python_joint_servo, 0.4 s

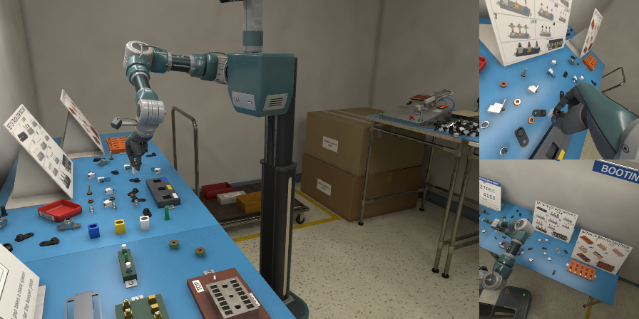R joints 100 14 -119 96 -92 98 -15, 499 -60 1002, 0 1 -100, 6 -100 -1, 3, tips 15 35 124, 15 61 125, 6 45 63, -10 42 56, -22 42 51. Torso joints 793. Base. Camera 904 1062 1389, -57 -76 -30, -80 60 1
arm.servo_j([1.750, 0.242, -2.083, 1.670, -1.603, 1.712, -0.253])
arm.gripper.move(0.003)
arm.move_thumb(0.015, 0.035, 0.124)
arm.move_index(0.015, 0.061, 0.125)
arm.move_middle(0.006, 0.045, 0.063)
arm.move_ring(-0.010, 0.042, 0.056)
arm.move_little(-0.022, 0.042, 0.051)
torso.move(0.793)
base.move(0.000, 0.000, 0.000)

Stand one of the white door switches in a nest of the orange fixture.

arm.servo_j([1.750, 0.242, -2.083, 1.671, -1.603, 1.712, -0.252])
arm.gripper.move(0.000)
arm.move_thumb(0.017, 0.047, 0.120)
arm.move_index(0.018, 0.048, 0.121)
base.move(0.010, -0.058, 0.108)
